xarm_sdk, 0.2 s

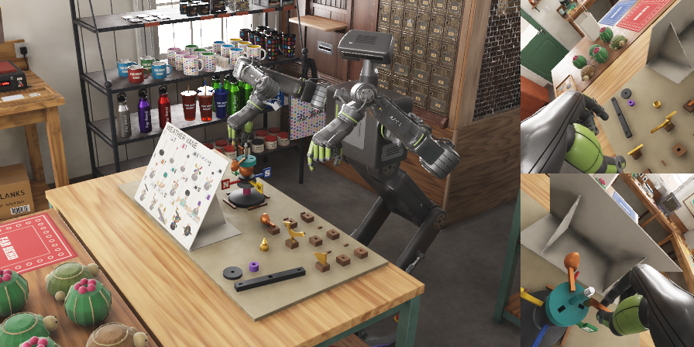R 472 -151 208, 4 -9 -100, 100 -8 5, 0, tips 15 37 125, 16 56 126, 7 44 66, -10 42 58, -21 41 53. L 483 322 315, -1 -1 -100, -99 17 0, 39, tips 15 -9 124, 15 -84 126, 6 -44 74, -10 -40 66, -21 -39 60. Base. Camera 1490 1497 1008, -50 -75 -42, -83 56 0
right.set_servo_cartesian([472.3, -151.4, 208.1, 177.2, 4.9, 85.3])
right.set_gripper_position(0)
right.move_thumb(15.0, 37.3, 124.5)
right.move_index(15.9, 56.0, 126.2)
right.move_middle(6.5, 44.5, 66.0)
right.move_ring(-10.0, 42.1, 58.4)
right.move_little(-21.3, 41.1, 52.8)
left.set_servo_cartesian([482.9, 322.1, 314.5, 179.8, -0.5, -99.8])
left.set_gripper_position(349)
left.move_thumb(14.9, -9.2, 124.2)
left.move_index(15.4, -83.6, 125.6)
left.move_middle(6.3, -43.5, 74.3)
left.move_ring(-9.9, -40.3, 66.2)
left.move_little(-21.2, -39.3, 59.9)
base.move(0.0, 0.0, 0.0)

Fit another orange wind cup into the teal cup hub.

right.set_servo_cartesian([471.8, -150.4, 203.2, 178.3, 6.1, 87.9])
right.set_gripper_position(3)
right.move_thumb(16.1, 44.0, 122.5)
right.move_index(17.0, 48.9, 124.0)
right.move_middle(6.5, 44.6, 66.3)
right.move_ring(-10.1, 42.1, 58.4)
right.move_little(-20.8, 41.1, 52.9)
left.set_servo_cartesian([483.1, 322.1, 314.3, 179.7, -0.5, -99.8])
left.set_gripper_position(348)
left.move_thumb(15.5, -9.1, 124.6)
left.move_index(15.4, -83.8, 125.6)
left.move_middle(6.3, -43.6, 73.9)
left.move_ring(-9.9, -40.3, 66.3)
left.move_little(-21.0, -39.4, 60.0)
